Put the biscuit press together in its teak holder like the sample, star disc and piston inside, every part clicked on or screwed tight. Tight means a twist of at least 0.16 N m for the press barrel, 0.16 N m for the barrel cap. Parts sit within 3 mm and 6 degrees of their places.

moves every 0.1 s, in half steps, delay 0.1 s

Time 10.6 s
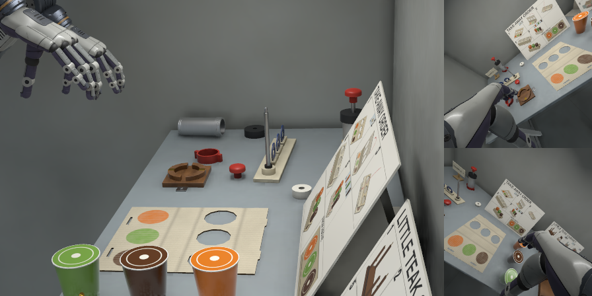C520 R427571520500600500599500486096t515488623i521606624m504606625r487607622l472604602e400521440 L419596617500600500401500514096t515512623i521394624m504394625r487393622l472396602e332593648

hold
B505500494
B516500479
B528500462
B535500453
B532501457
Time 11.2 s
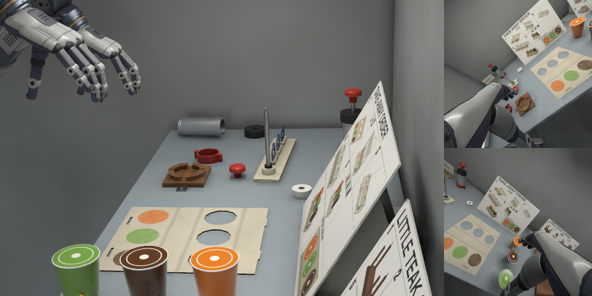C520 R436570508500600500597500477096t515488623i521606624m504606625r487607622l472604602e402521431 L436596606500600500403500523096t515512623i521394624m504394625r487393622l472396602e353593644

B520502472
hold
hold
hold
hold
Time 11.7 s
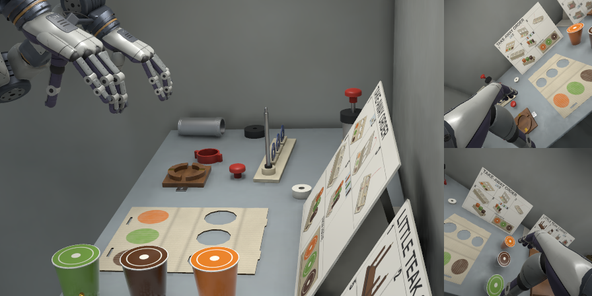C520 R439570503500600500596500472096t515488623i521606624m504606625r487607622l472604602e402521426 L444596600500600500404500528096t515512623i521394624m504394625r487393622l472396602e364593642

hold
hold
hold
hold
hold
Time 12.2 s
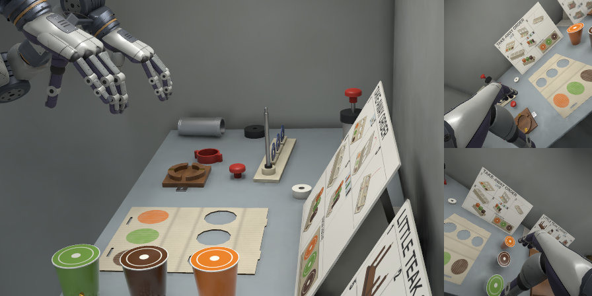C520 R440571502500600500596500472096t515488623i521606624m504606625r487607622l472604602e402521426 L446596600500600500404500528096t515512623i521394624m504394625r487393622l472396602e364593642

hold
hold
R503510499e500510500 L503510499e500508500
R499524502e500524500 L499524502e500524500
R497540501e500540500 L497542501e498540499
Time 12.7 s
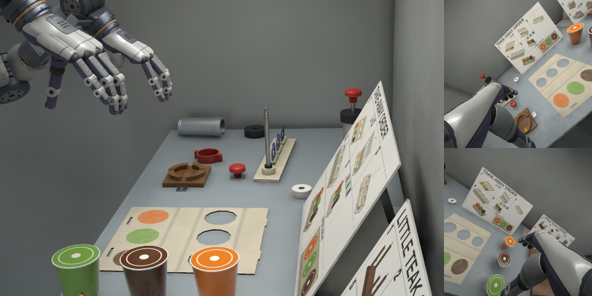C520 R440573502500600500596500472096t515488623i521606624m504606625r487607622l472604602e403523426 L446598599500600500404500528096t515512623i521394624m504394625r487393622l472396602e364595642

R500552500e500548500 L500554500e496550498
R503558499e503552499 L501556498e495552497
R500550500e500548500 L500548500e498546499
R500544500e500544500 L500544500e500544500
R498542499e500544500 L500544500e502544501
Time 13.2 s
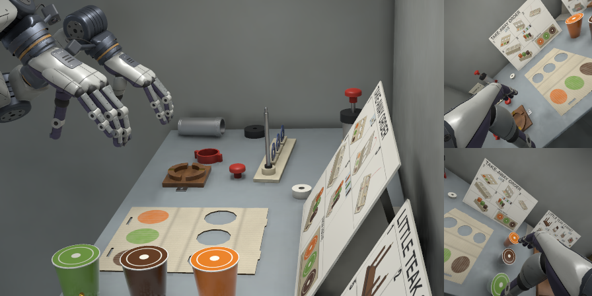C520 R440586502500600500596500472096t515488623i521606624m504606625r487607622l472604602e403535426 L446611599500600500404500528096t515512623i521394624m504394625r487393622l472396602e363607641

R500540500e500542500 L500540500e502544501
R500530500e497536501 L500528500e507536504
L500512500
hold
hold
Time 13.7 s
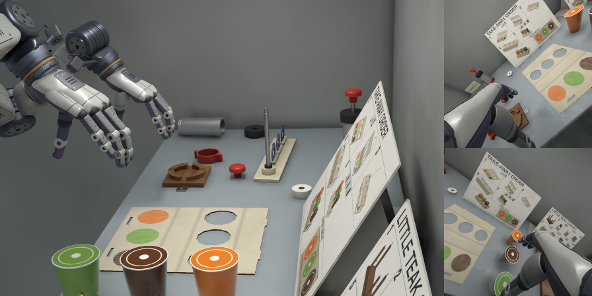C520 R440592502500600500596500472096t515488623i521606624m504606625r487607622l472604602e402542426 L446617599500600500404500528096t515512623i521394624m504394625r487393622l472396602e364614642

L500502500
hold
hold
R500502500
Li501500500r500511501l500502501
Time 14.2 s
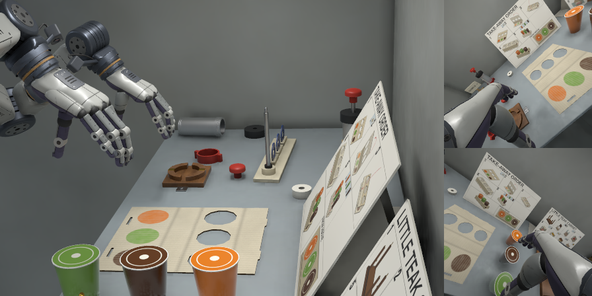C520 R440592502500600500596500472096t515488623i521606624m504606625r487607622l472604602e402542426 L446617599500600500404500528096t515512623i521394624m504394625r487393622l472396602e364614642

Li502500500m501500500r500542494l502524507
Li502500500m502500500r502563467l506554496
Lr503549448l507560468
Ll505537455
Lr501503481l501510466
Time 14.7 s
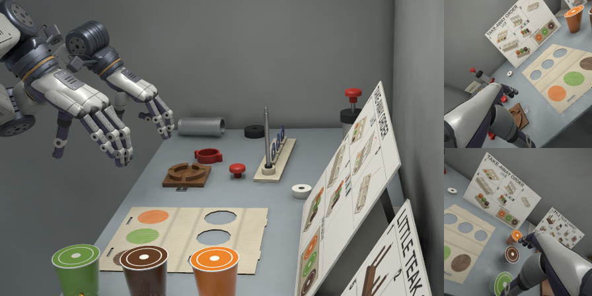C520 R440592502500600500596500472096t515488623i521606624m504606625r487607622l472604602e402542426 L446617599500600500404500528096t515512623i523394624m506394625r490460574l479462576e364614642

Ll500500486
Lr500500498l500498495
Lr500499496l500499497
L502500496
L507502492497500501500r500500498
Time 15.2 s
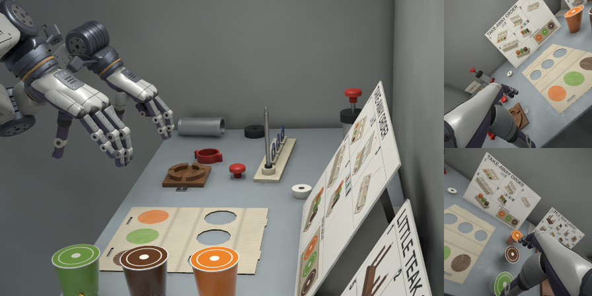C520 R440592502500600500596500472096t515488623i521606624m504606625r487607622l472604602e402542426 L446617599500600500404500528096t515512623i523394624m506394625r490460567l478461560e364614642

L511502488r500500499e514502499
L516502484497502501500e522502498
L521502479496502500500e526500498
L523504474495502502500e528498499
L526504469495502502500e533498498
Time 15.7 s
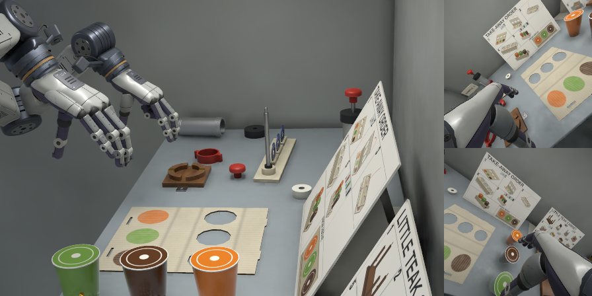C520 R440592502500600500596500472096t515488623i521606624m504606625r487607622l472604602e402542426 L450618595499600497404500529096t515512623i523394624m506394625r490460566l478461560e369614642

L530504466495502502500e538494498
L534504464495500502500e540492497
L535506462494500503500e542490498
L536504460495500502500e545484497
L536506460496498503500e548482497
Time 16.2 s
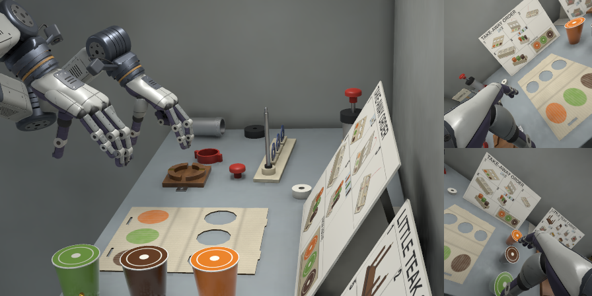C520 R440592502500600500596500472096t515488623i521606624m504606625r487607622l472604602e402542426 L459619584497600492405499530096t515512623i523394624m506394625r490460566l478461560e380611641

L536506463496498503500
L539508467498496504500
L539508471500494504500
L538508477501492503500e542464498
L538512485502490501500e534464501
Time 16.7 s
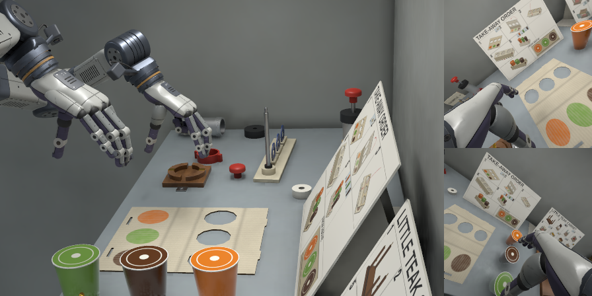C520 R440592502500600500596500472096t515488623i521606624m504606625r487607622l472604602e402542426 L468621577493599491404496526096t515512623i523394624m506394625r490460566l478461560e392603641

L538512494504488502500e531460501
L538512505505486503500e528456504
L538514514506484501500e522452505
L538516526506480501500e517452507
L534514537507478499500e509452509
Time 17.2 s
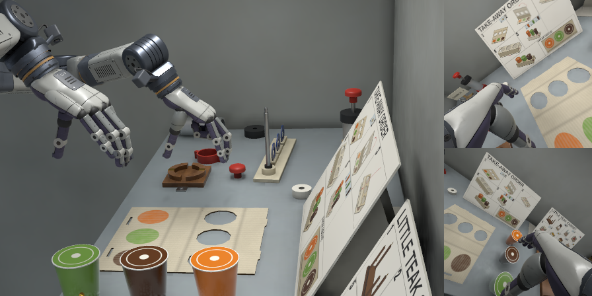C520 R440592502500600500596500472096t515488623i521606624m504606625r487607622l472604602e402542426 L478625579492600495401493513096t515512623i523394624m506394625r490460566l478461560e398592642

L533512548507476499500e503450511
L532514559507474499500e499452511
L528514568507472499500e494456511
L524514577508472498500e489460512
L518512583506470497500e483462514
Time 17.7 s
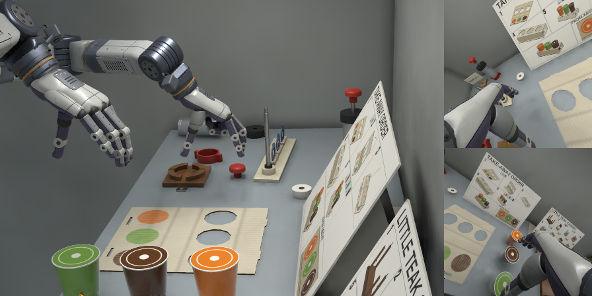C520 R440592502500600500596500472096t515488623i521606624m504606625r487607622l472604602e402542426 L485628595494600500401494489096t515512623i523394624m506394625r490460566l478461560e398580644

L515512588505470496500e482468513
L509514592504470497500e477474512
L503514593504470497500e474478513
L498514590504470497500e473480512
L495514588502472496500
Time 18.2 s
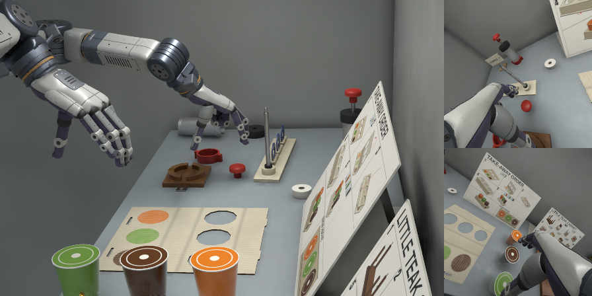C520 R440592502500600500596500472096t515488623i521606624m504606625r487607622l472604602e402542426 L487632620496600501408497461096t515512623i523394624m506394625r490460566l478461560e392574647

L489518585502474496500
L488516580500476496500e475488512
L485516572499476497500e477490508
Re502502501 L484516566499478497500e477502508
L484516558501482498500e480502507
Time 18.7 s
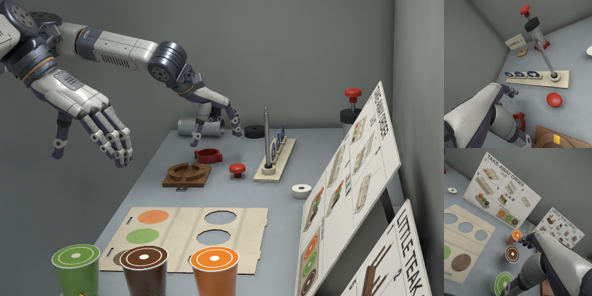C520 R440592502500600500596500472096t515488623i521606624m504606625r487607622l472604602e402543426 L484635638499600501417499444096t515512623i523394624m506394625r490460566l478461560e386571650

L483518555499482497500e480504507
Re502502501 L481520551498484499500e481506505
L485514535500488500500
L491508525501492498500
L491508516500494500500
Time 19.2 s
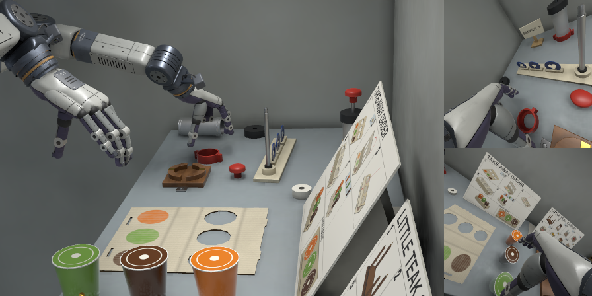C520 R440592502500600500596500472096t515488623i521606624m504606625r487607622l472604602e403543426 L480639648500600500424500435096t515512623i523394624m506394625r490460566l478461560e382571651

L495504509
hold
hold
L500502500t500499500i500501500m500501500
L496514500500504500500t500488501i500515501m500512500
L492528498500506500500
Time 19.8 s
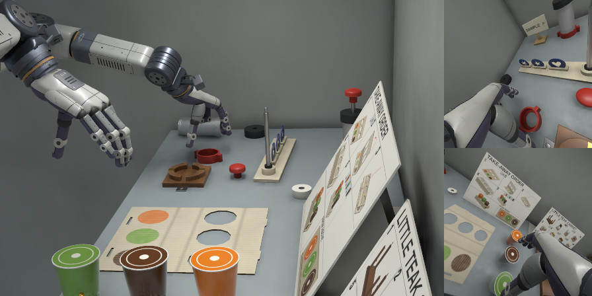C520 R440592502500600500596500472096t515488623i521606624m504606625r487607622l472604602e403543426 L480640649500600500425500434096t515511623i523396625m506395625r490460566l478461560e382571651

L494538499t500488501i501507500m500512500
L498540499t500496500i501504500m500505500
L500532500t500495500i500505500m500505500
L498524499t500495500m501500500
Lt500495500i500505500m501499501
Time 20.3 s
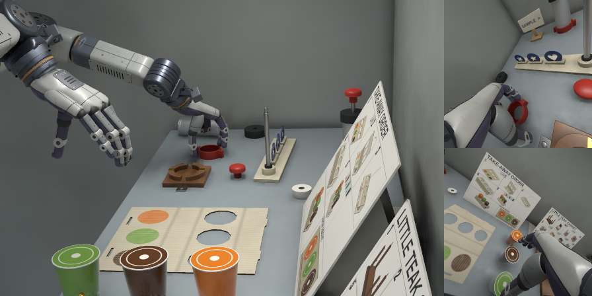C520 R440592502500600500596500472096t515488623i521606624m504606625r487607622l472604602e403543426 L479646649501600501423501436071t515497624i524412625m506409624r490460566l478461560e383572651

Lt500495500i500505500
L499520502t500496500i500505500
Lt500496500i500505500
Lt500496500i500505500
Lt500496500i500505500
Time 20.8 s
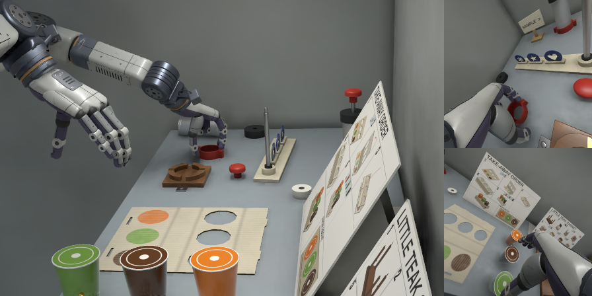C520 R440592501500600500596500472096t515488623i521606624m504606625r487607622l472604602e403543426 L479647649502600502423503436060t515488624i524419625m506408623r490460566l478461560e382572651

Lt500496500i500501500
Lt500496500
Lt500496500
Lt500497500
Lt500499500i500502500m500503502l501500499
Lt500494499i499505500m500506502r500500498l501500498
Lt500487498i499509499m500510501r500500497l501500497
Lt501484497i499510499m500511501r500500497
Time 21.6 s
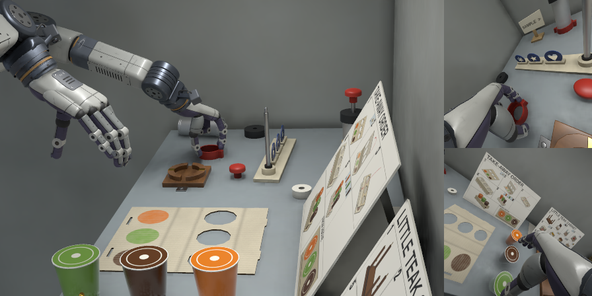C520 R440592502500600500596500472096t515488623i521606624m504606625r487607622l472604602e403543426 L479647649502600502423503436047t515477624i524421625m506410624r490460565l479461558e383572651

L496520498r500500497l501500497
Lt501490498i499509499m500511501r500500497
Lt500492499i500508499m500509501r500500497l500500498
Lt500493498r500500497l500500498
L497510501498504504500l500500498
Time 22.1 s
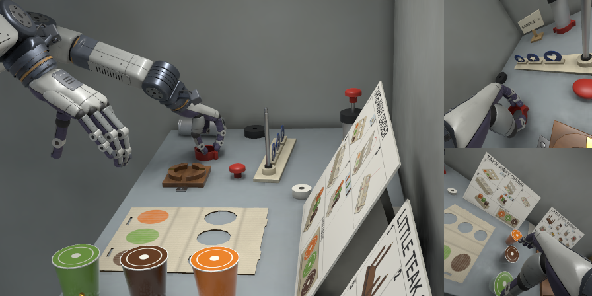C520 R440592502500600500596500472096t515488623i521606624m504606625r487607622l472604602e403543426 L479647648502600501423502436023t517466622i523434624m506422623r490460560l479461554e383572651

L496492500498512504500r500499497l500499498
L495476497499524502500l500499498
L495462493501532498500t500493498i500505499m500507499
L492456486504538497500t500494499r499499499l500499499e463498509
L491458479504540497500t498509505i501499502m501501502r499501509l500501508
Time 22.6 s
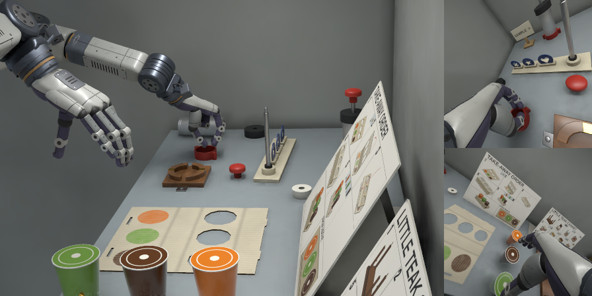C520 R440592502500600500596500472096t515488623i521606624m504606625r487607622l472604602e403543426 L478641647502600502411503454008t517458619i523439623m506430623r490459557l479459552e376570652

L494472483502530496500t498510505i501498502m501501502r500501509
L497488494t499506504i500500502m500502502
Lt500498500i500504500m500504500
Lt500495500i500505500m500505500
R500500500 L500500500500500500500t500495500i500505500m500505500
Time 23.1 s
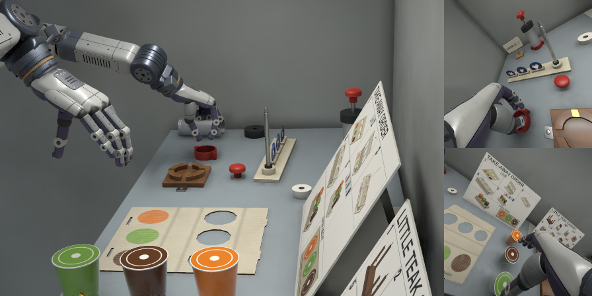C520 R440592502500600500596500472096t515488623i521606624m504606625r487607622l472604602e402543426 L477637645504600503406505466010t515463624i524441625m506434625r490460566l479461560e373570653

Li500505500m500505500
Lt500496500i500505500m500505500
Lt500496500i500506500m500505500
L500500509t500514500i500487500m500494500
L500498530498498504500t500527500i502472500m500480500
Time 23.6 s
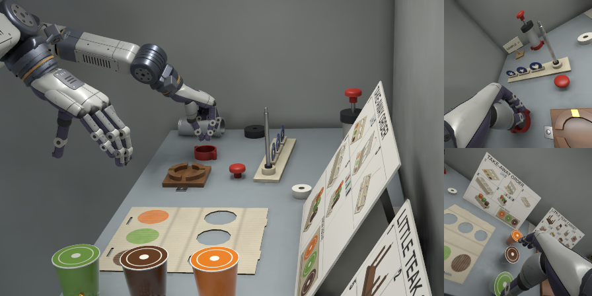C520 R440592502500600500596500472096t515488623i521606624m504606625r487607622l472604602e402543426 L477637646504600503406505466013t515466625i524440626m506436625r490460566l479461560e373570653

L501500544497496505500t500535500i501469500m500471500
L501508544494496506500i499476499m500478500
L500514532t500513499
L500512521498498504500
hold
